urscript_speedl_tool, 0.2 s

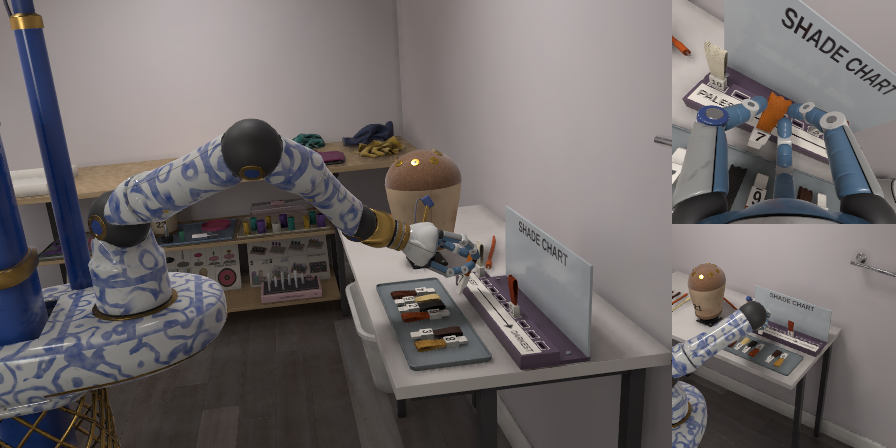R 238 463 1222, 90 42 14, 14 4 -99, 21, tips 0 -30 147, 10 8 147, -10 7 147. Camera 578, -2 29 96, 100 8 0

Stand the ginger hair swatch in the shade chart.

speedl(in_tool([0.052, 0.104, 0.100, -0.01, 1.26, -0.06]), a=5)
rq_move(244)
set_thumb([0.000, 0.000, 0.000])
set_index([0.000, 0.000, 0.000])
set_middle([0.000, 0.000, 0.000])
